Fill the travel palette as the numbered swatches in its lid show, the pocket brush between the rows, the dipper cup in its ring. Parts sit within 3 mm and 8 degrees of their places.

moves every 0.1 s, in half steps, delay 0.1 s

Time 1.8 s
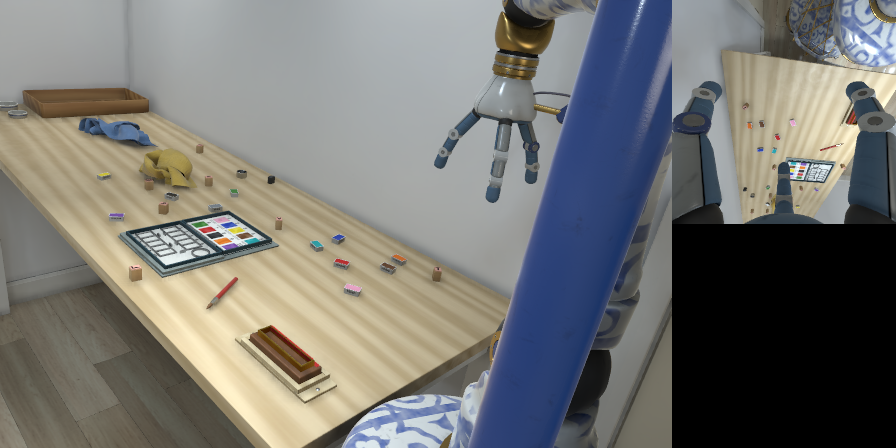C523 R564556448500600501406500465142t500418647i571541647m429541647e563493367

hold
R500496500
R500486500e500486500
R500472500e500470500
R500458500e500460500
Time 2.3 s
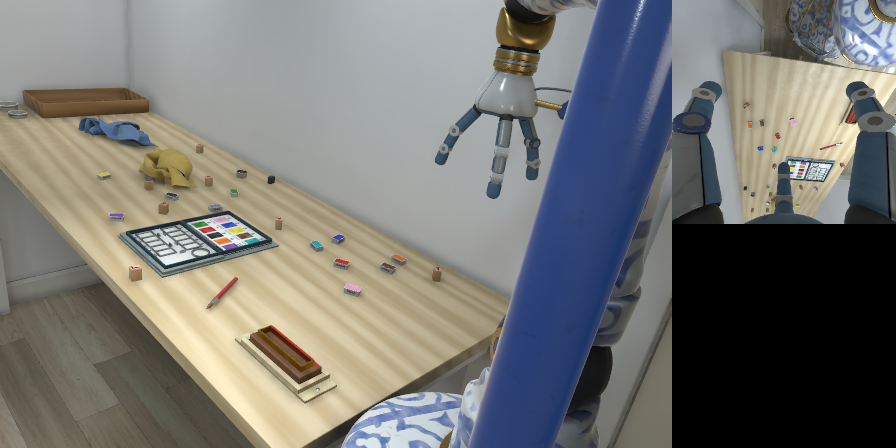C523 R564553448500600501406500465142t500418647i571541647m429541647e563490367

R500448500e500458500
R500450500e500458500
R500458500e500458500
R500458500e500458500
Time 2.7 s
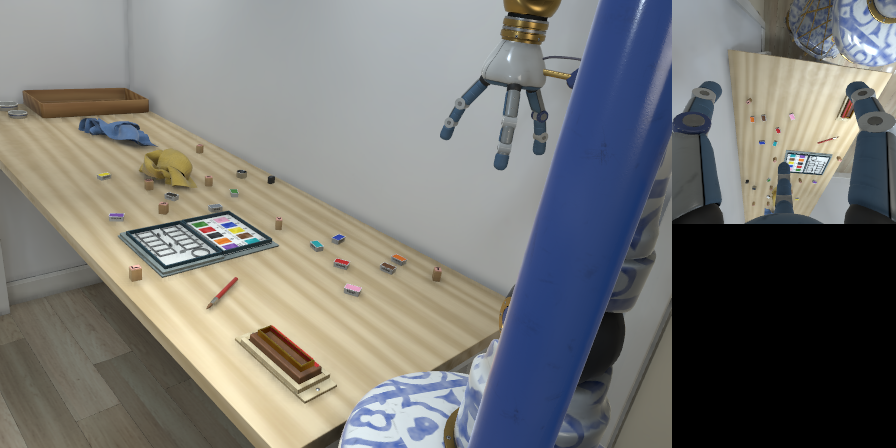C523 R564542448500600501406500465142t500418647i571541647m429541647e563480367

R500458500e500458500
R500458500e500458500
R500460500e500458500
R500460500e500458500
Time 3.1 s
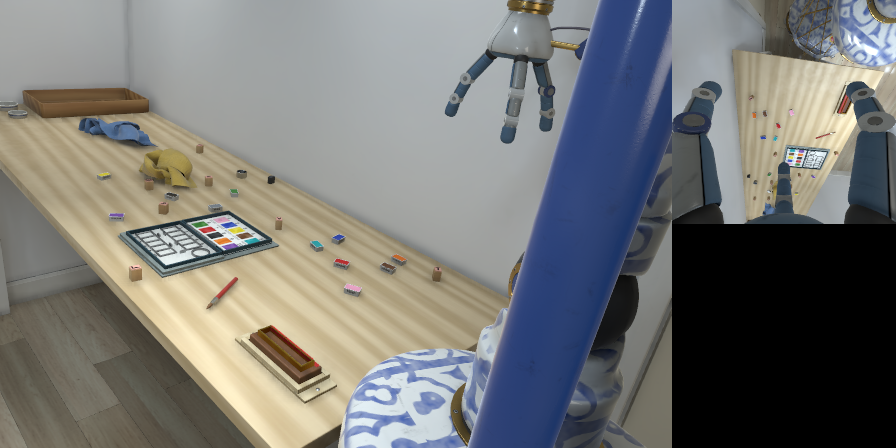C523 R564533448500600501406500465142t500418647i571541647m429541647e563471367

R500458500e500458500
R500460500e500458500
R500468500e500458500
R500480500e500470500
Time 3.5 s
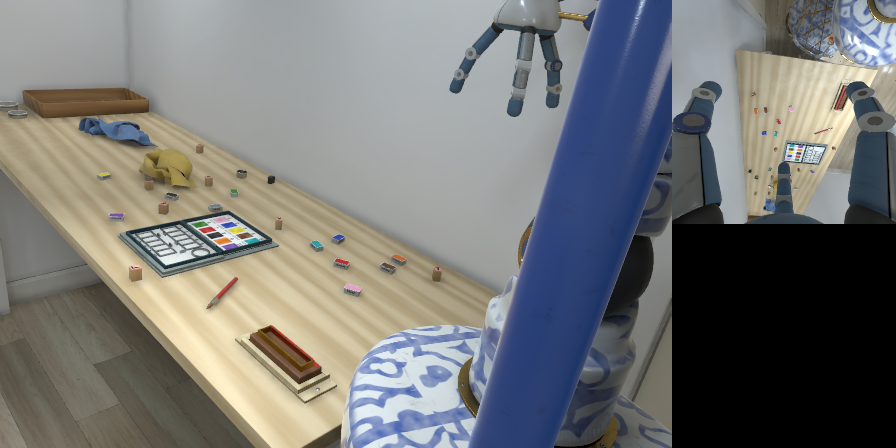C523 R564525448500600501406500465142t500418647i571541647m429541647e563462367

hold
R500500500
hold
hold
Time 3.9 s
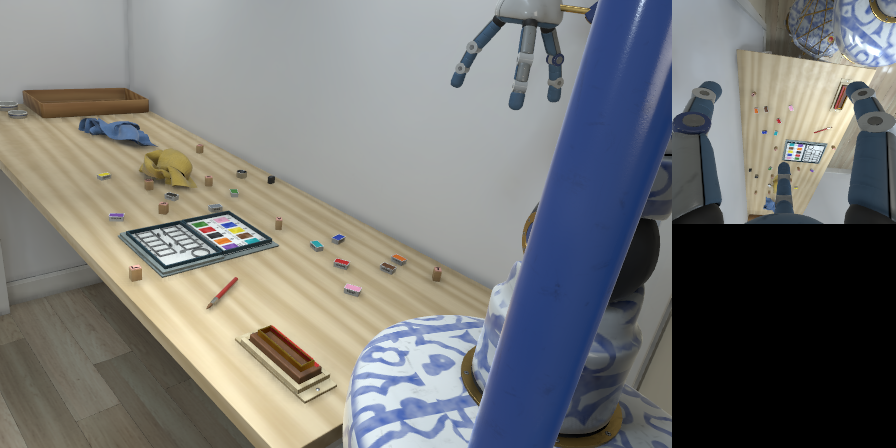C523 R564524448500600501406500465142t500418647i571541647m429541647e563460367

hold
B498502497
B495505491
R500498498 B491509483
B487513476
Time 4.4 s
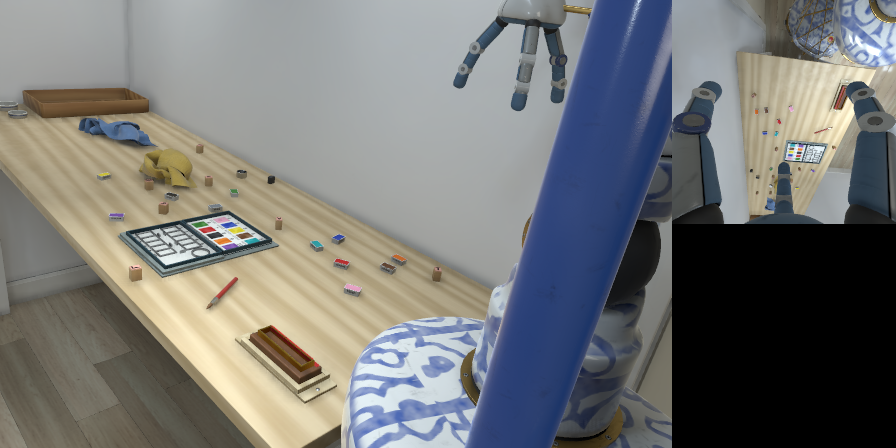C523 R566524445500600501405500468142t500418647i571541647m429541647e563460364

B484517469
B481521464
B478524458
B475527452
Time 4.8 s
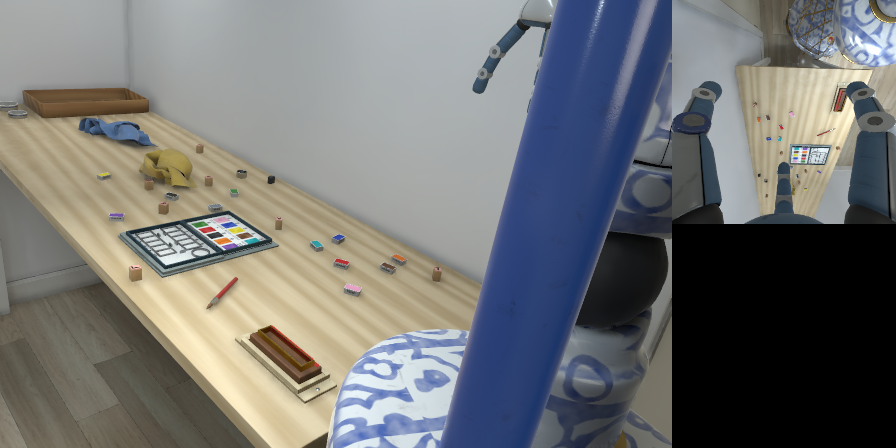C523 R571524435500600501402500478142t500418647i571541647m429541647e559460354

B473529448
B471531445
B470533443
B469535440
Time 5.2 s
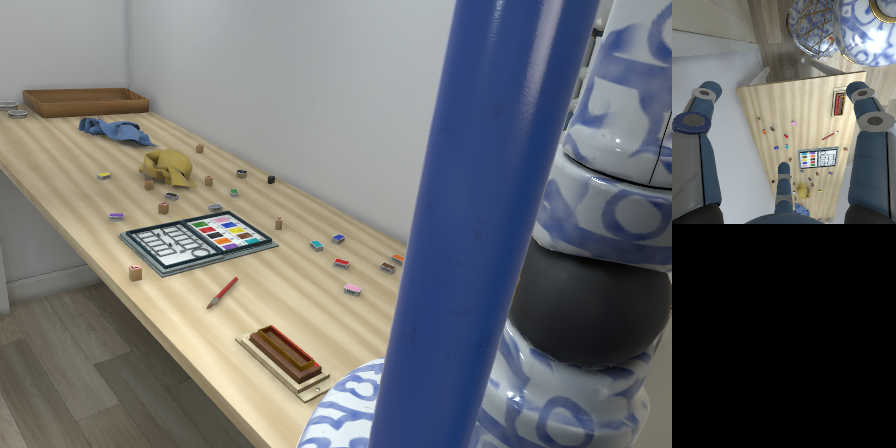C523 R576524416500600501400500495142t500418647i571541647m429541647e550460339

B469535439
B468535439
B468535439
B469534440
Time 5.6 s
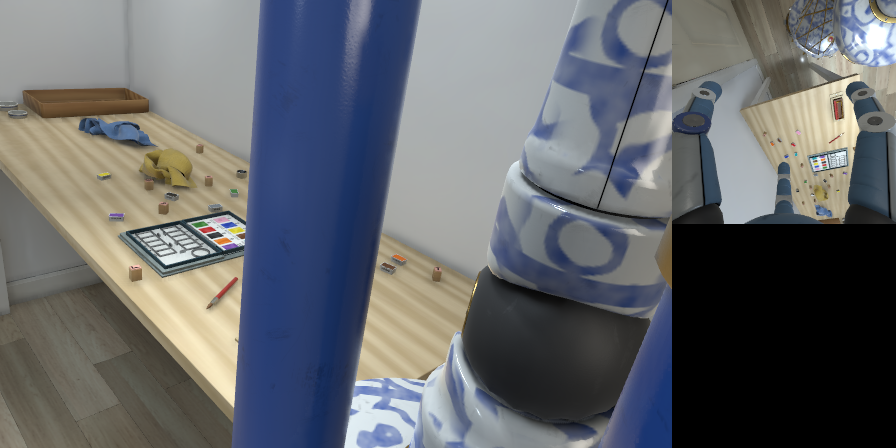C523 R578524396500600501401500514142t500418647i571541647m429541647e538460325

B471533443
B472531446
B474528450
B477525455
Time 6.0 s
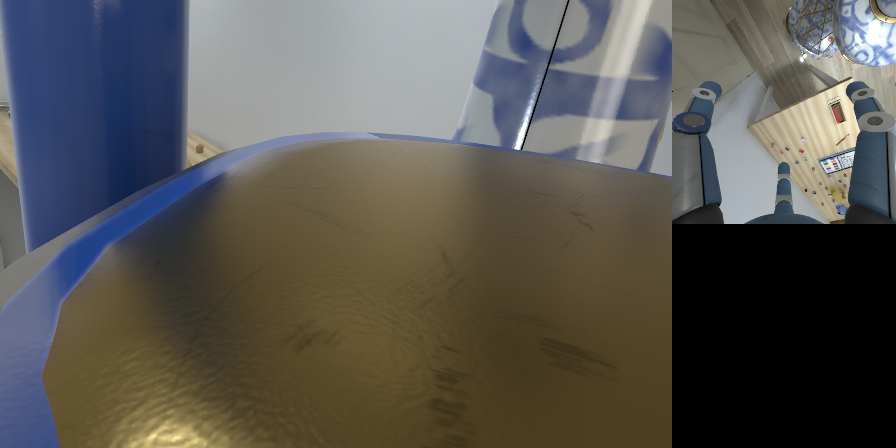C523 R576524377500600501405500530142t500418647i571541647m429541647e526460314

B479523460
B482519466
B485515473
B489511480
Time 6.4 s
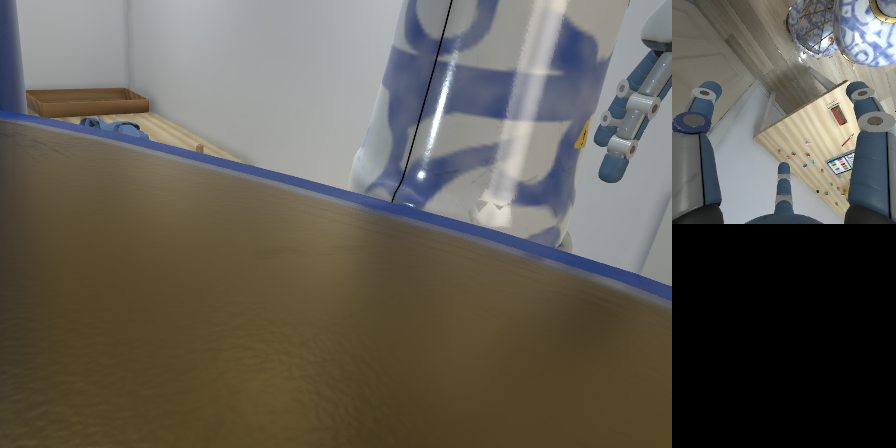C523 R574524366501600501408500540142t500418647i571541647m429541647e517460308

B493508486
B497504493
B498503497
B498505497
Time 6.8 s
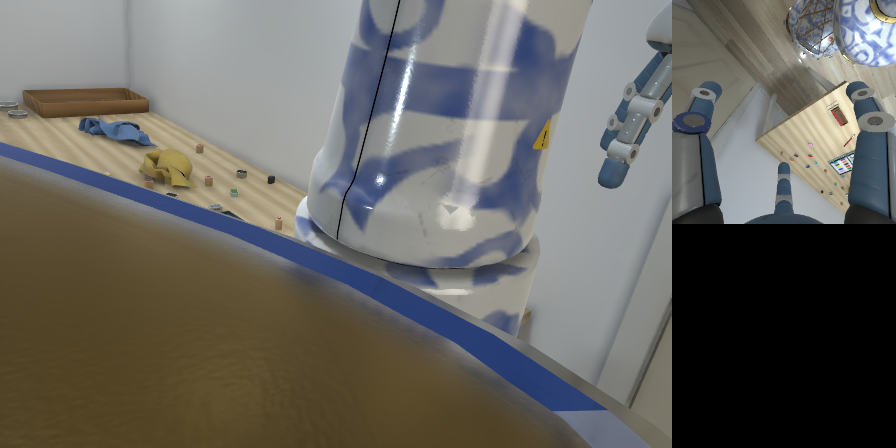C523 R573524363501600501410500543142t500418647i571541647m429541647e514460307

B497511493
B496517489
B494522486
B493526483
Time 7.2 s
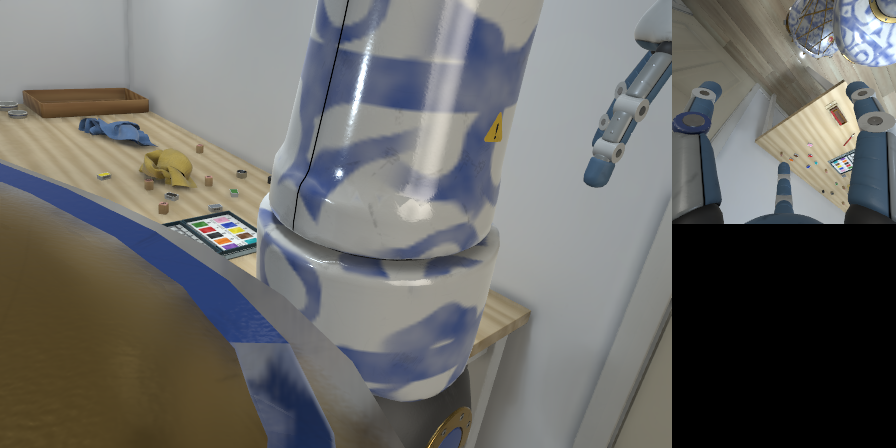C523 R568524362500600501411500545142t500418647i571541647m429541647e508460308

B492530480
B491534477
B490538475
B489541473
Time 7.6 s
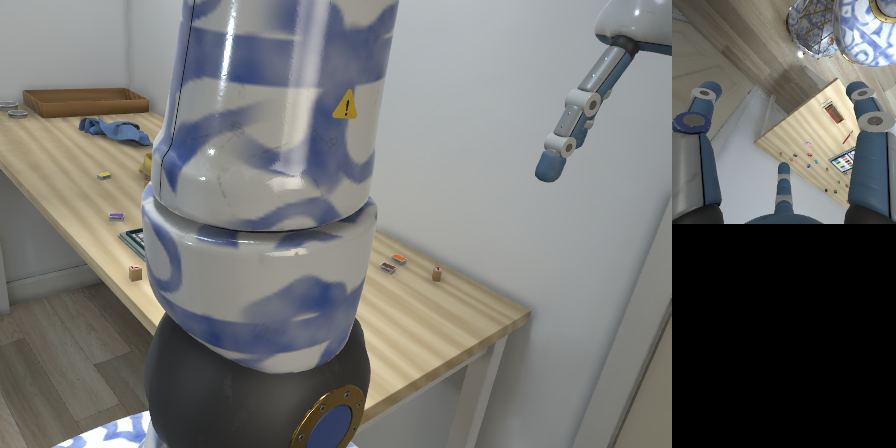C523 R558524361501600501414500551142t500418647i571541647m429541647e494460311

B489543472
B488545471
B488545470
B488545470
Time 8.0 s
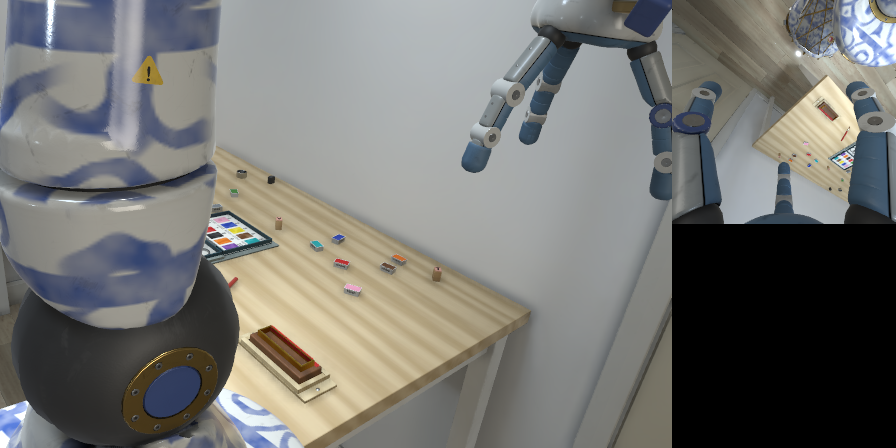C523 R544524360501600501419500559142t500418647i571541647m429541647e476460316

B489545470
B489545471
B489544472
B489541473
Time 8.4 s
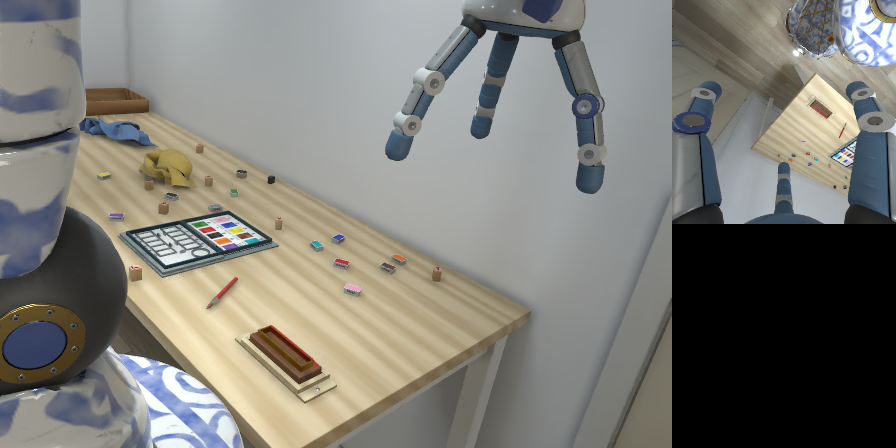C523 R530524360501600501425500566142t500418647i571541647m429541647e458460322

B490538475
B491535477
B492531479
B492527482
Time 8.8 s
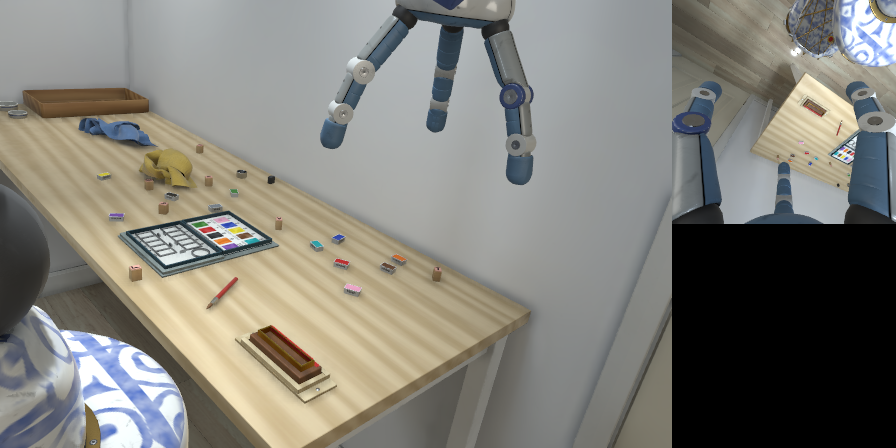C523 R519524362501600501430500571142t500418647i571541647m429541647e445460329

B494522486
B495517489
B497512492
B498507495
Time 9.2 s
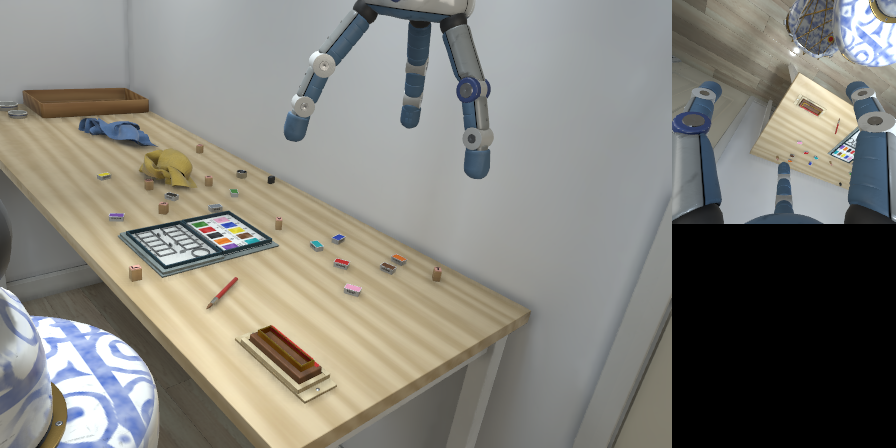C523 R514524363501600500432500574142t500418647i571541647m429541647e438460333

hold
hold
hold
B502504500
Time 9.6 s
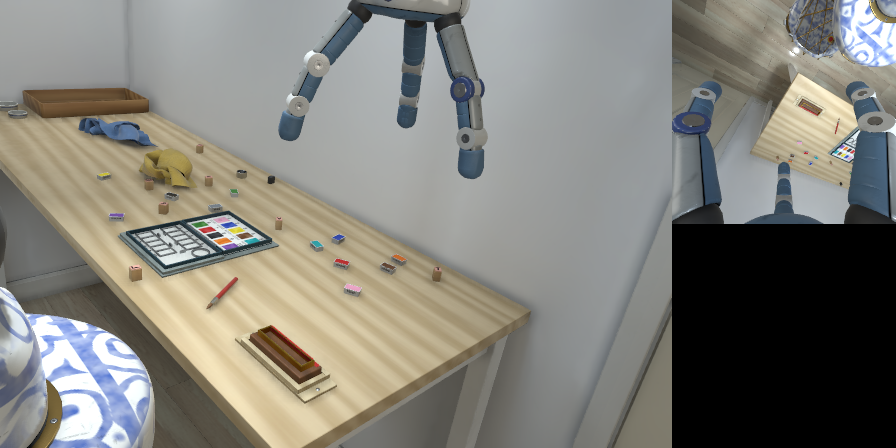C523 R513524362501600501433500574142t500418647i571541647m429541647e437460333

B505512500
B509521500
B513529499
B517537499
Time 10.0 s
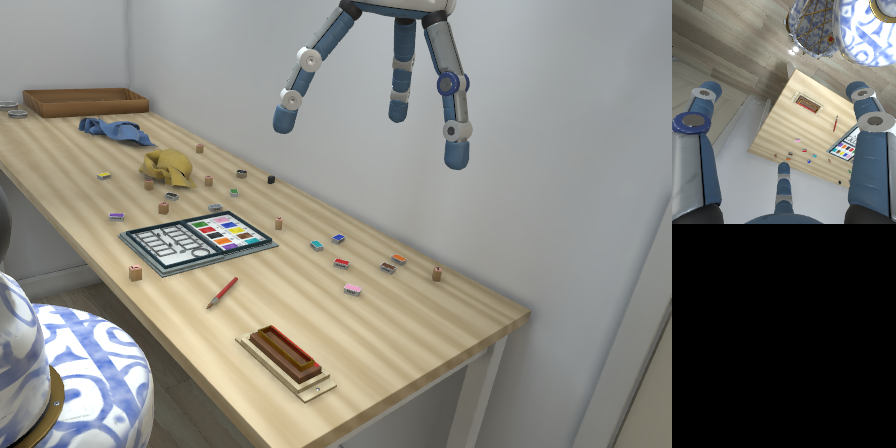C523 R510524371501600501433500574142t500418647i571541647m429541647e435460341

B521545500
B523550500
B525555500
B526558499
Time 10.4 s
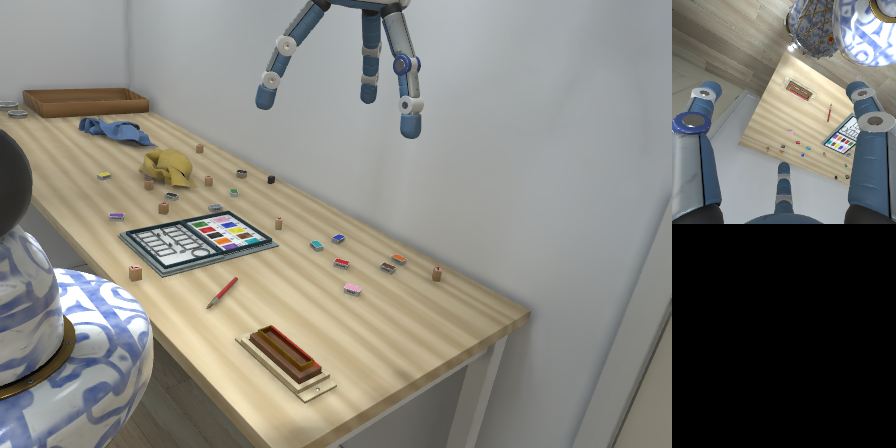C523 R503524393501600501433500574142t500418647i571541647m429541647e427460364

B528561499
B528561500
B527560500
B526557499
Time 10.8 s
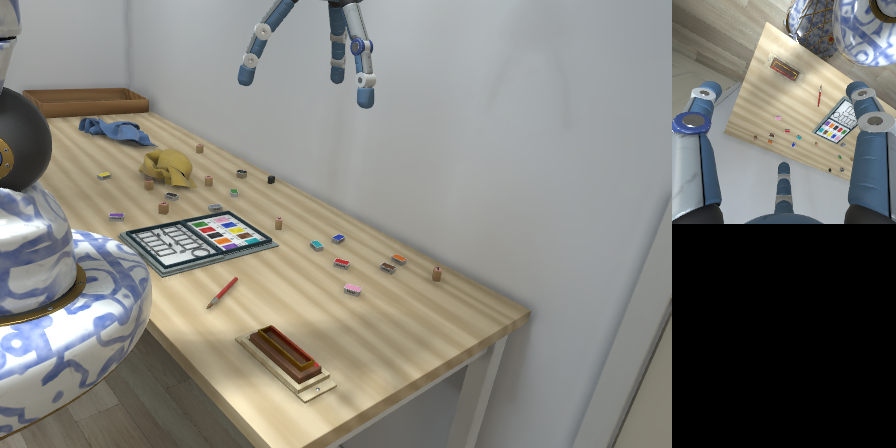C523 R494524422501600500433500574142t500418647i571541647m429541647e419460392

B524553499
B522548500
B519542500
B516535500
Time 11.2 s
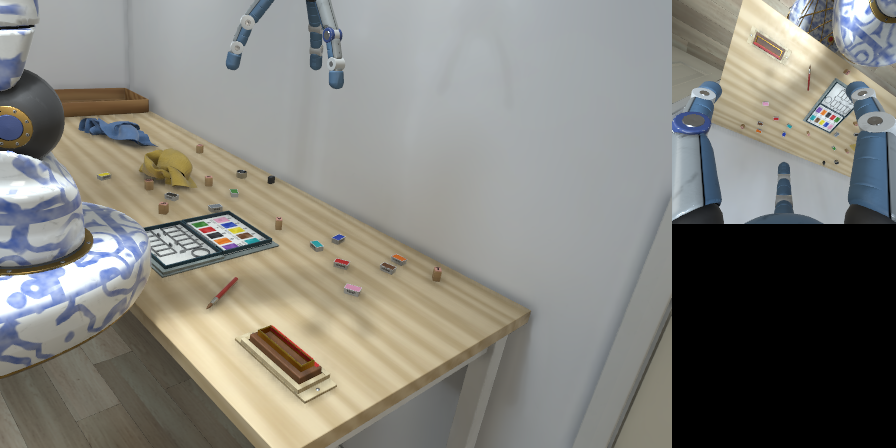C523 R487524444501600500433500574142t500418647i571541647m429541647e411460415

B512527500
B508518500
B504508500
hold
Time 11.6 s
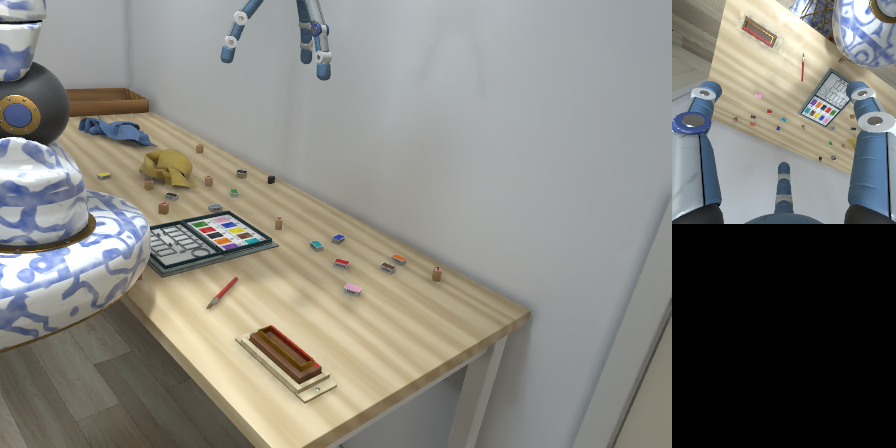C523 R484524453501600500433500574142t500418647i571541647m429541647e409460424

hold
hold
hold
R515502509t500504500i497498500m503498500
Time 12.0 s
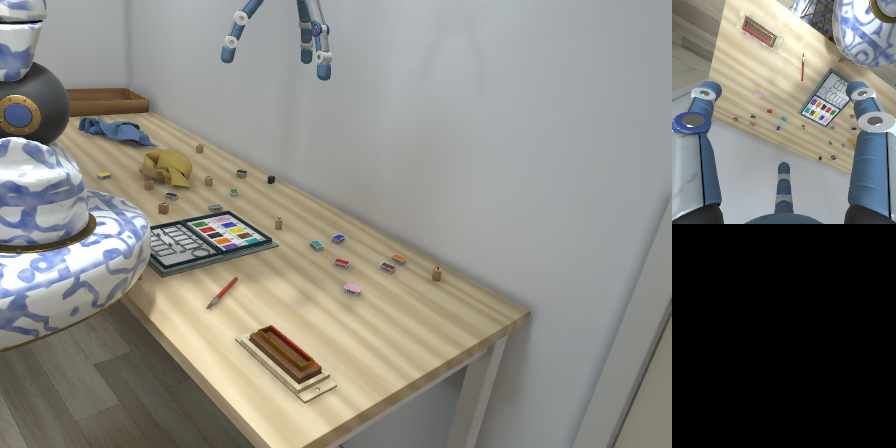C523 R485524453501600500433500574142t500418647i571541647m429541647e409460424

R532504517t500509500i492495500m508495500
R547514527t500512500i490494500m510494500
R558526532t500510500i491495500m509495500
R564542536t500507500i491495500m509495500
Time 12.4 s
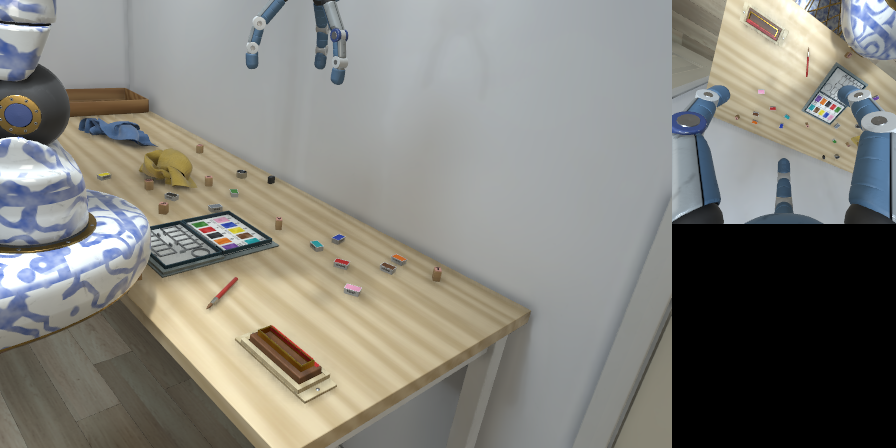C523 R494527458500600500433500574124t500430647i561535647m439535647e419462428

R568560539t500506500i491495500m509495500
R566574537500502500500t500505500i491495500m509495500
R560584534t500506500i491495500m509495500
R551592529t500507500i491495500m509495500
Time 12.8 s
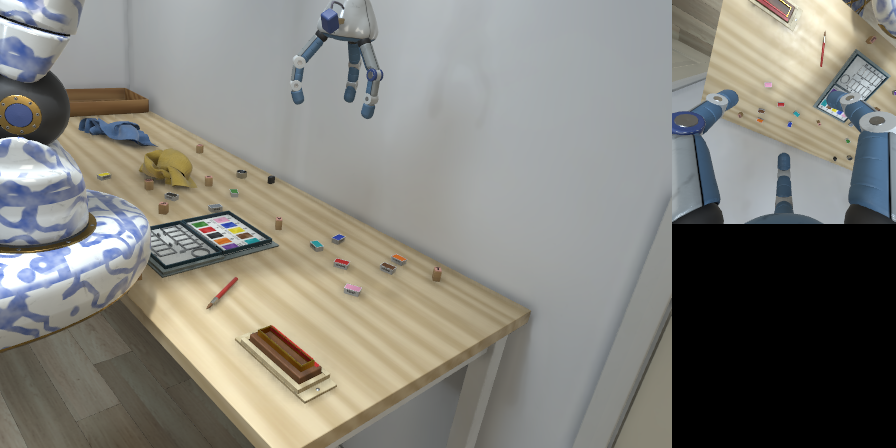C523 R508543467499600500434500575103t500437647i550529647m450529647e435467436

R543596524t500508500i490495500m510495500
R538598520t500508500i490494500m510494500
R534602519t500508500i490494500m510494500
R530604517502502498500t500508500i490494500m510494500
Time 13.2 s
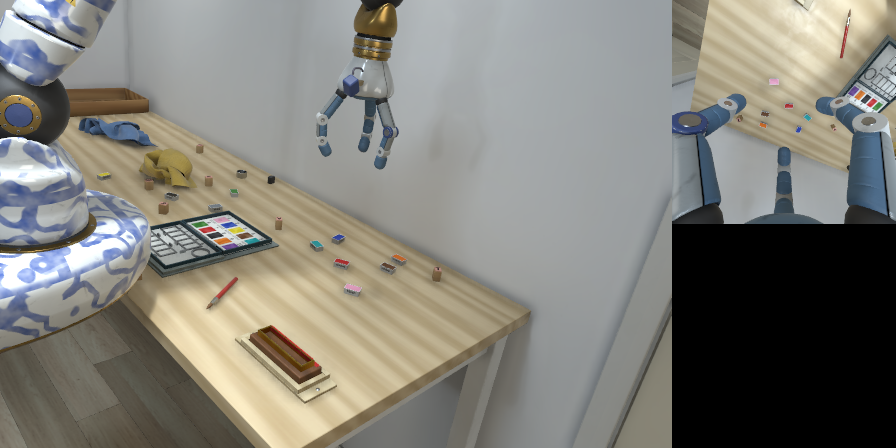C523 R517564471499600500434500575080t500447647i539523647m461523647e447474442

R524604514t500508500i489494500m511494500
R519606510t500510500i490494500m510494500
R515606509t500512499i495497499m505497499
R513606507t500512500i496498500m504498500
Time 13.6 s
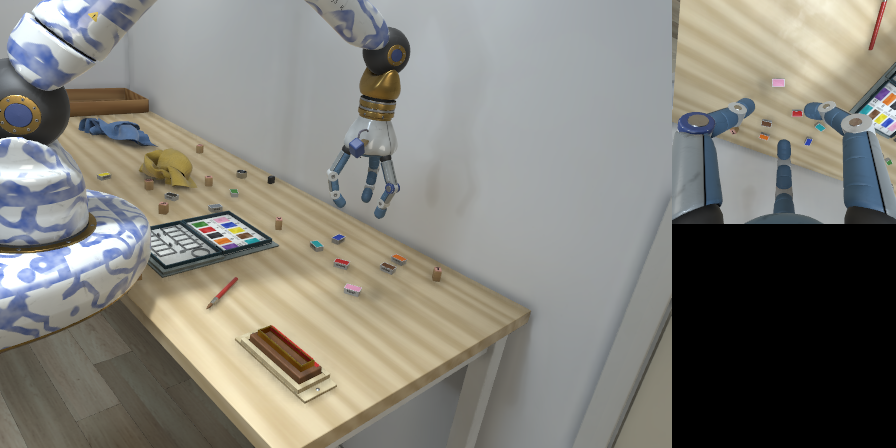C523 R522587474500600500434500575055t500459647i528516647m472516647e458484447

R509604505500502498500t500503499i497498499m503498499
R504592504t500507498i487493496m513493496
R502576502t500502500i499500500m501500500
R500556500t500504501i502501501m498501501
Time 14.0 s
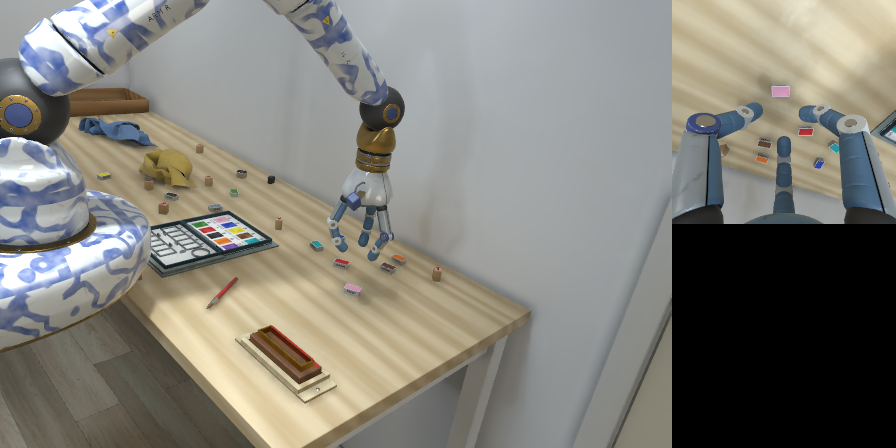C523 R524608475500600500435500576038t500467645i520512645m480512645e466494451

R500540498t500502501
R500520498
Rt500502500
hold
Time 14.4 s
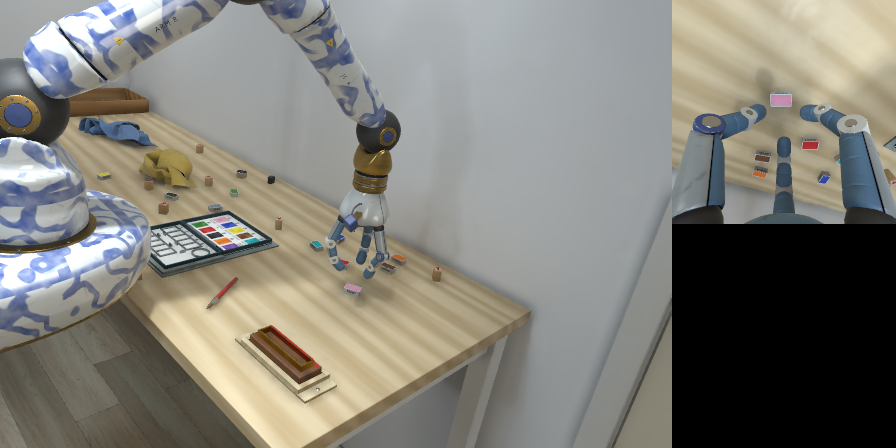C523 R524613475500600500435500576044t500470647i526515647m474515647e468496451

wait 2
R502514498500500502500
R504528498
R504532498
R502528500
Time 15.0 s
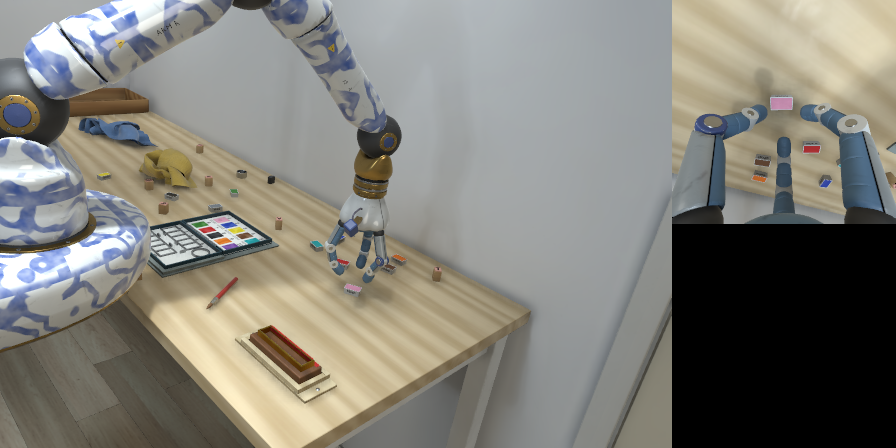C523 R524617475499600500435500576044t500470647i526515647m474515647e471500452

R500522500
R500516500t500503500i497498500m503498500
R500512500t500505500i495497500m505497500
R500508500t500505500
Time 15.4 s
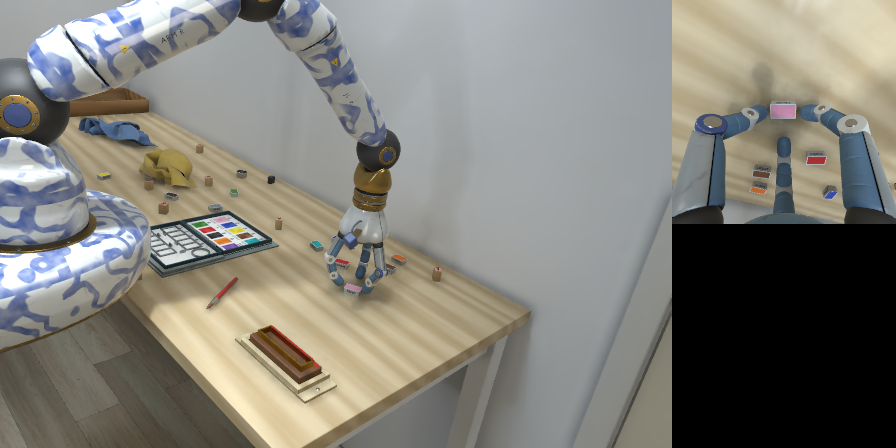C523 R524622475499600500435500576041t500471647i525514647m475514647e472502452

R500504500t500502499i498499499m502499499
Rt500502499i497498499m503498499
Rt500503499i497498499m503498499
hold
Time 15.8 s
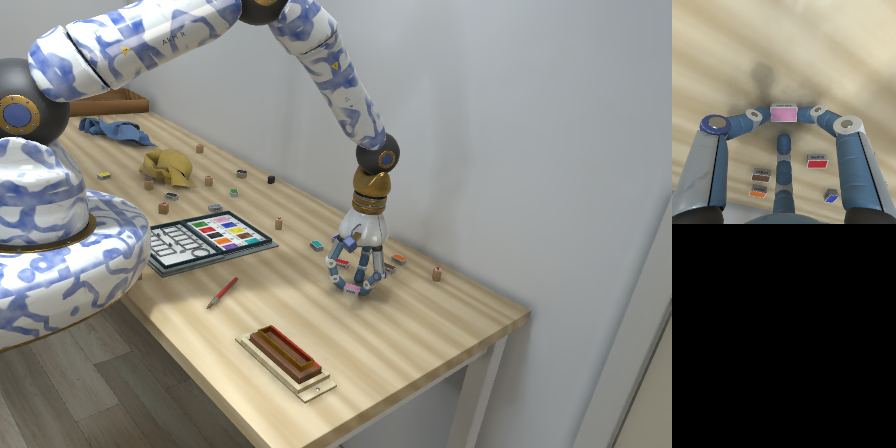C523 R524623475500600500435500576034t500474646i521513646m479512646e472503452

R500498500500502500500
R500484500500504500500t500502500e491490507
R496470500500508500500i498497499
R483458506500520500500
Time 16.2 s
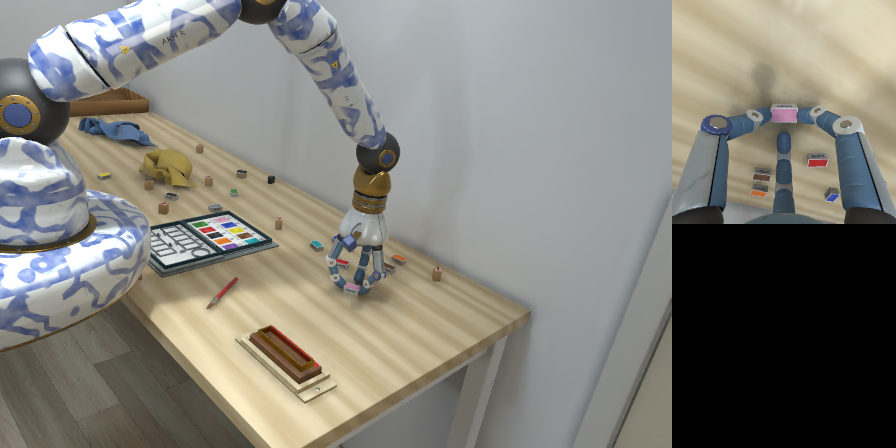C523 R524620475500600500436500577031t500475646i521513647m481511646e471500453

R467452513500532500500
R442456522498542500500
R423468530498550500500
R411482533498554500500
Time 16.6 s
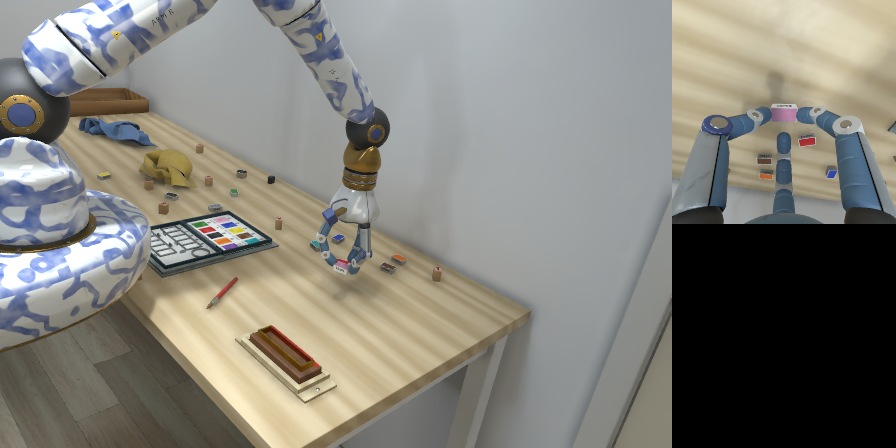C523 R515611478500600500459500591031t500475647i521513646m481511646e460490457

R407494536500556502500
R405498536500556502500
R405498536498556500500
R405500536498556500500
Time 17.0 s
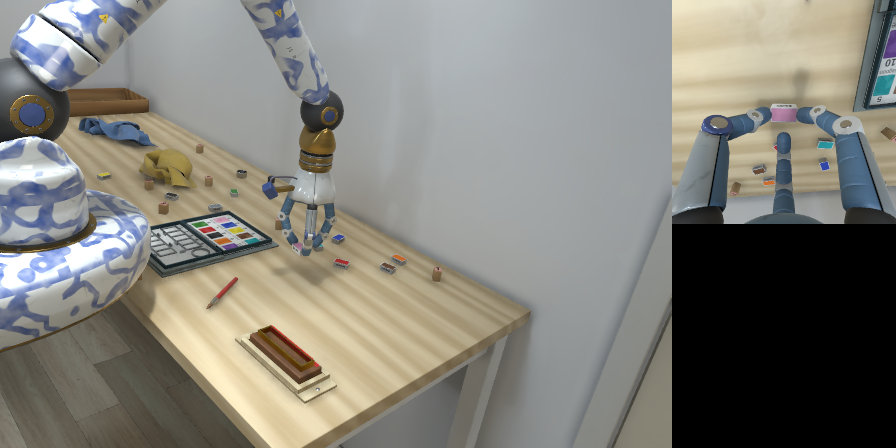C523 R494610486500600501501499600029t500476646i520511646m481511646e447484464

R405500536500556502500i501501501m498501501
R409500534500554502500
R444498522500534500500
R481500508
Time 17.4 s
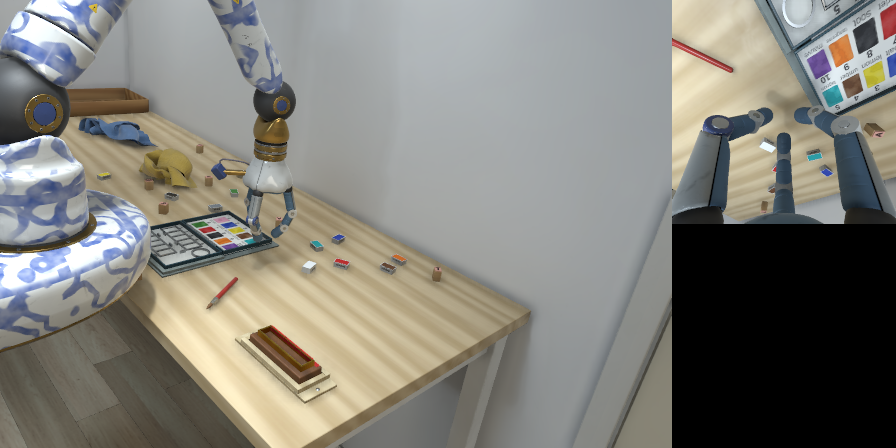C523 R474610494500600501540499592030t500477646i520511647m480511646e435480469

hold
R502500500500500500500t500498500i501501500m499501500
R508498497500504500500t500493500i506504500m494504500
R519500494500508500500
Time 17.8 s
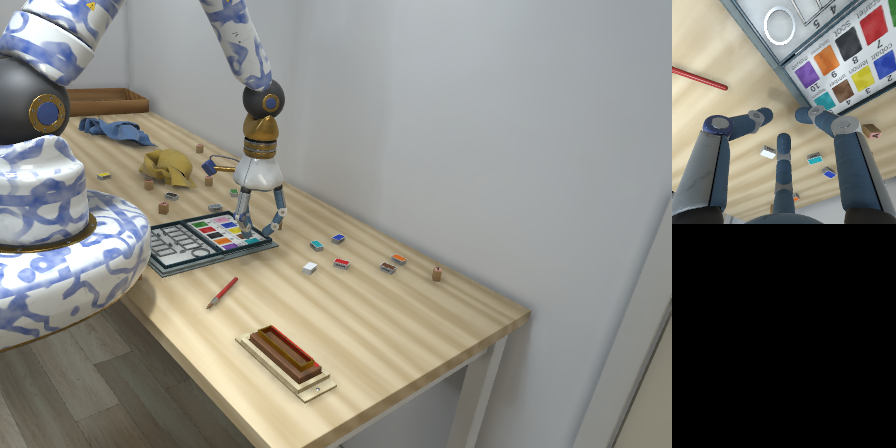C523 R473610494501600501542499591032t500476646i521512647m479512647e435480469

R535500492500514500500
R549500489500520500500i502501500
R563500485500526500500
R573500482500532500500
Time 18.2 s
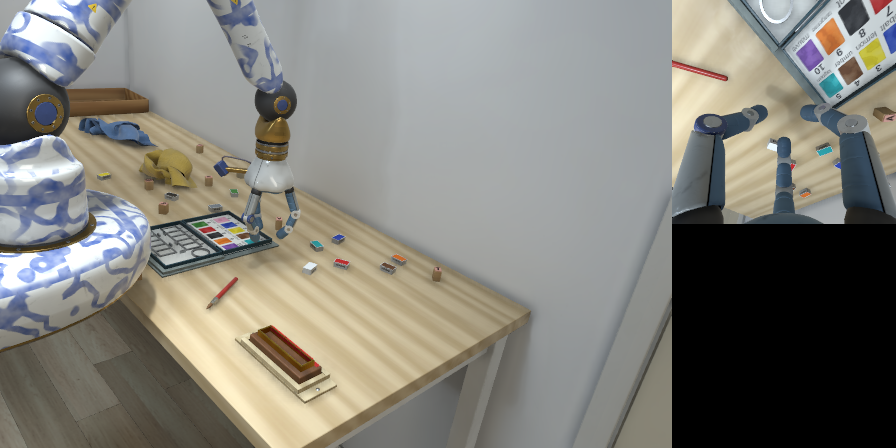C523 R482610492500600501553499585044t500470646i526515647m474515647e440483469

R577502482500534500500
R577504482500532500500
R569510485500530500500
R555518488500526500500
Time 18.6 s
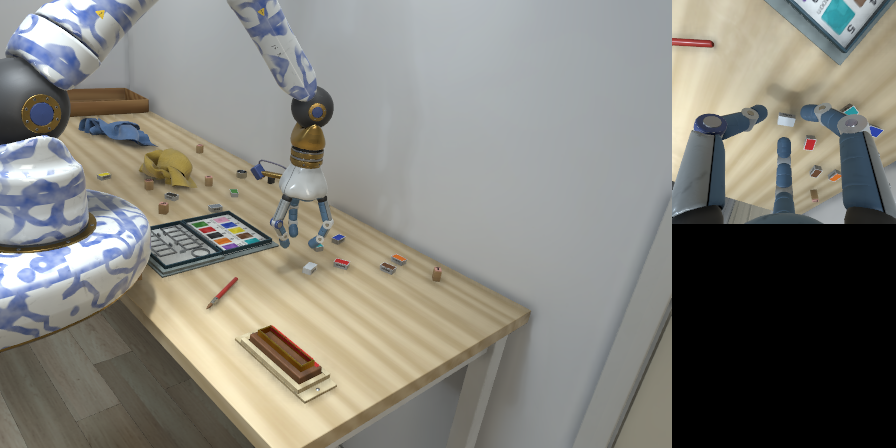C523 R499610488500600500572500569044t500470646i526515647m474515647e448490470

R535524492500518500500
R518526496500512498500
R506518497
hold
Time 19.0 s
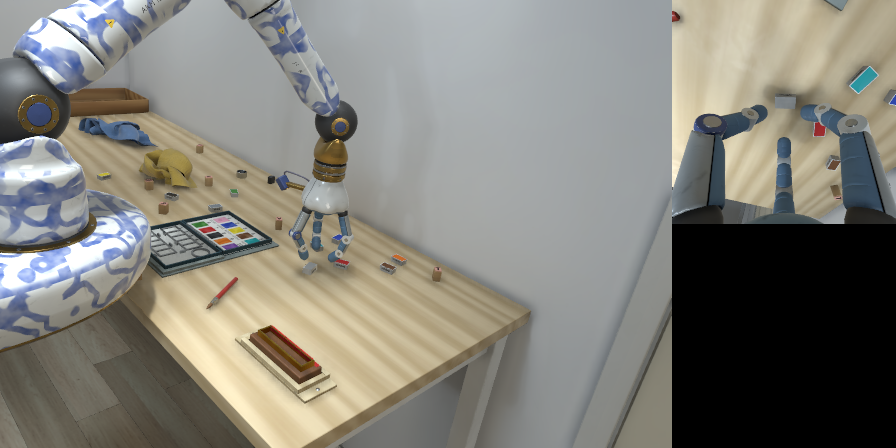C523 R506616487500600500581500559044t500470646i526515647m474515647e453495472

R500500500500500500500
R500500500
hold
R498508500
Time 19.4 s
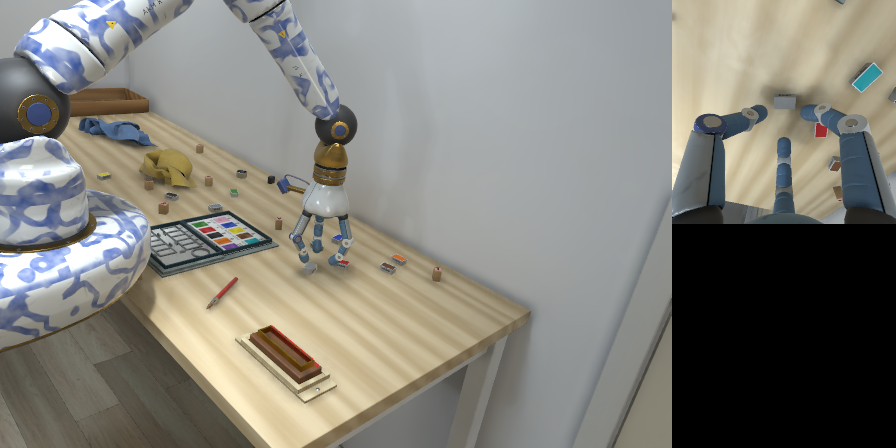C523 R506616487500600500581500559044t500470646i526515647m474515647e453495472

R498518502500502500500
R498524504
R500526502i499499500m501499500
R500522500t500504500i495497500m504497500
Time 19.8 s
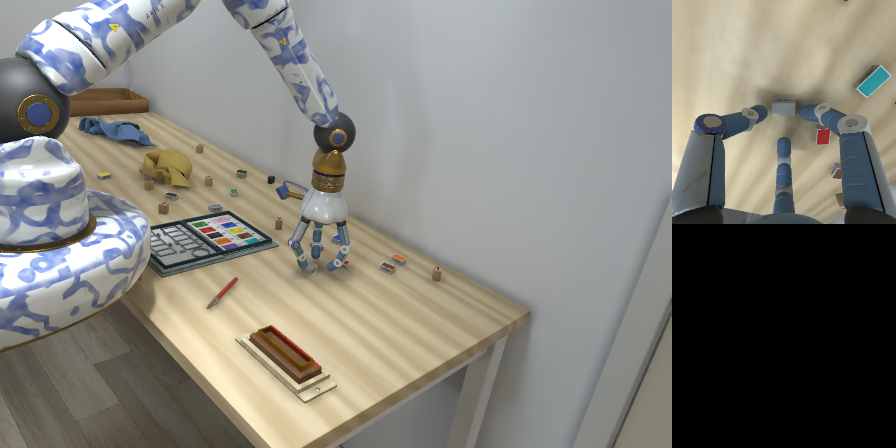C523 R506621487500600500581500558044t500470646i526515647m474515647e454498473

R500514500
Rt500504500m504498500
Rt500499500m501500499
Rt500502500i497498499m503498499
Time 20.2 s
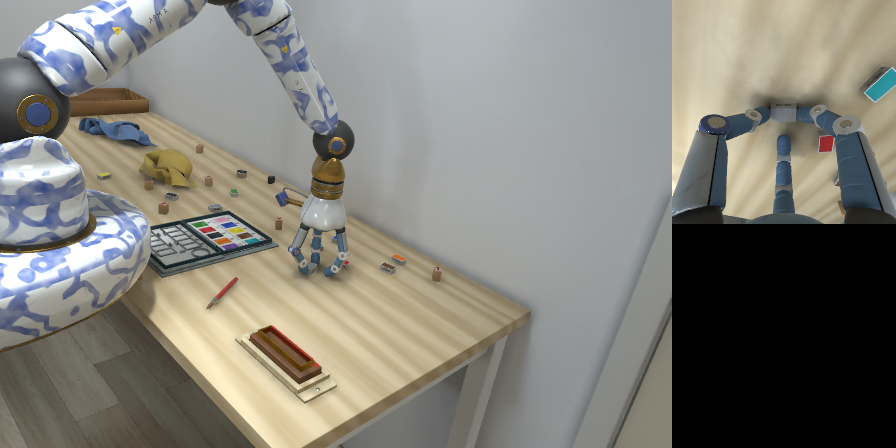C523 R506623487500600500581500558035t500474646i521512647m478513646e455499473

R500500500i499499500m502499500
Rt500502500i497498499m502499500
hold
Rt500502500i496498499m502499500
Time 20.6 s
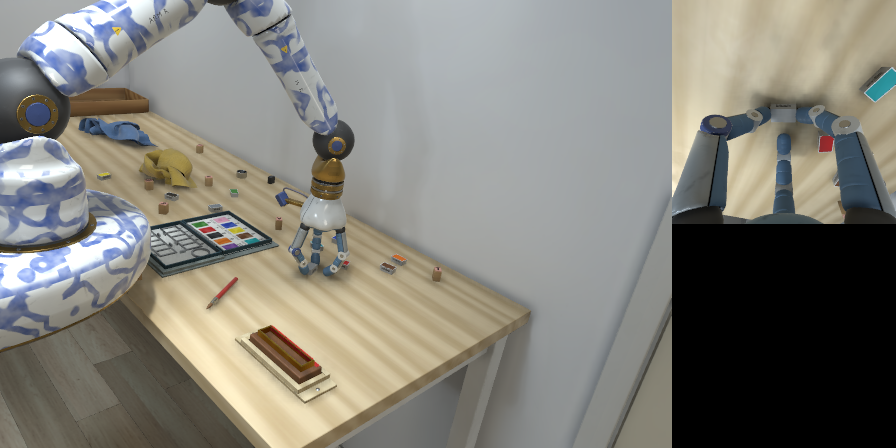C523 R506623487500600500581500558032t500475646i520512646m480512646e455499473

Ri497498499m502499499
Rt500502499
Rt500502499
Ri498497499
hold
R498494500497498494500
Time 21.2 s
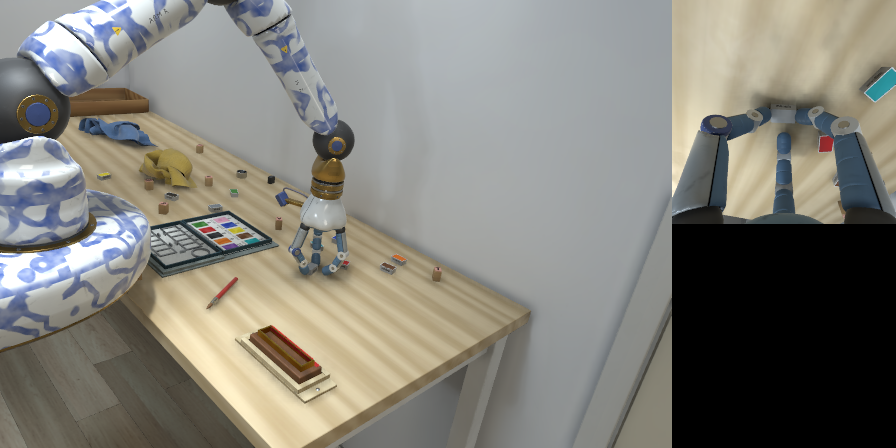C523 R506623487500600500581500558030t500475646i519512646m482511645e455499473

R498486500495496488500
R500482500492492481500
R502482498489488473500
R504484496487486469500
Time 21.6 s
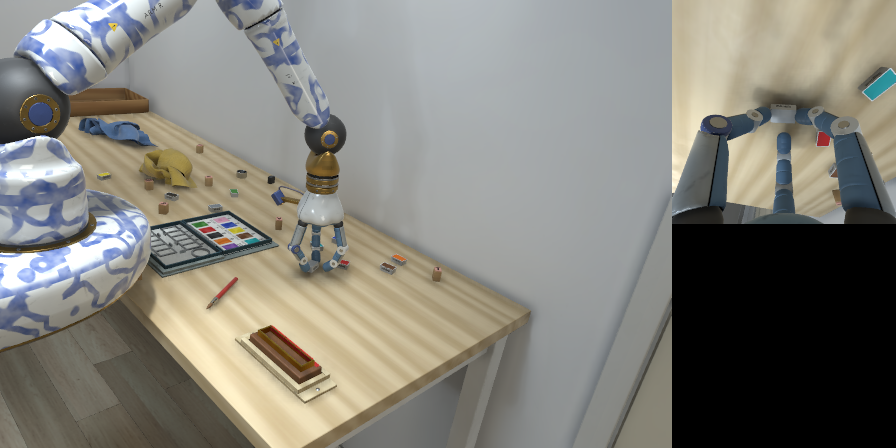C523 R506620487511599496578494562030t500475646i519512646m482511645e447496477

R506486495487486467500
R505488493489486467500
R505492491491486467500
R505498491491486467500
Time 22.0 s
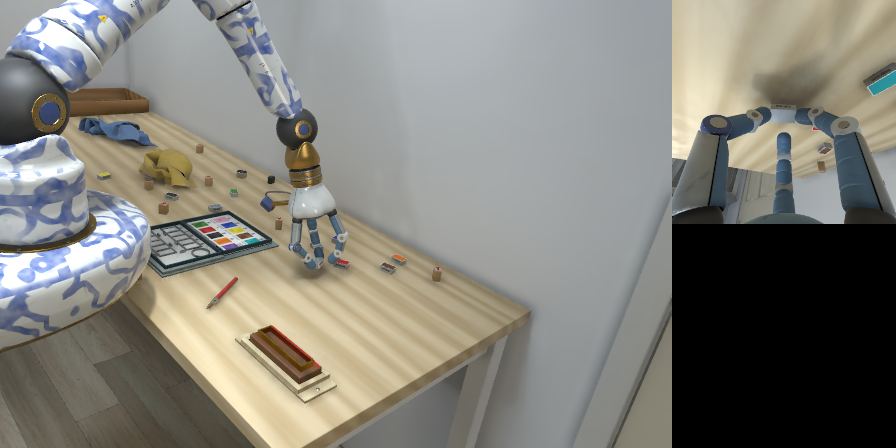C523 R508617486535593490568482571030t500475646i519512646m482511645e435495484

R505502493491486467500
R503506494493486467500
R503510494493486467500
R501512494495488468500
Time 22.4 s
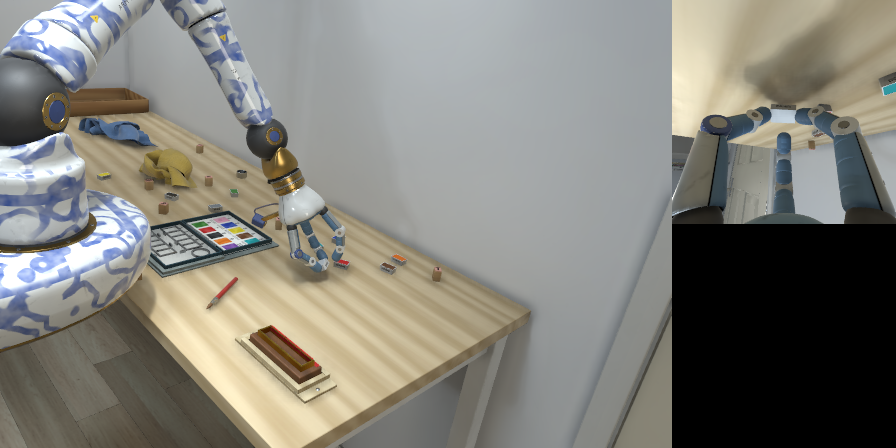C523 R509618484558581491554470579030t500475646i519512646m482511645e424503494

R500514496495490472500
R500510498498492480500
hold
Ri499497499
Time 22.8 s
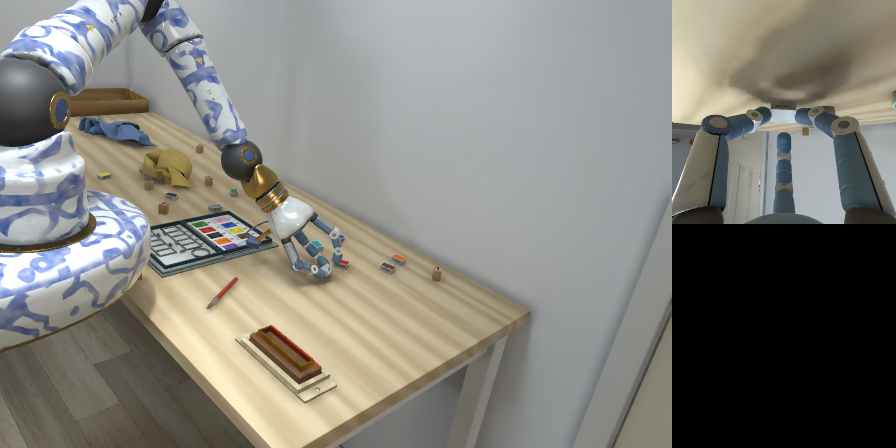C523 R510619484572570493543464583030t500475646i519512646m482511645e417512500

hold
hold
R498502498
R494504499
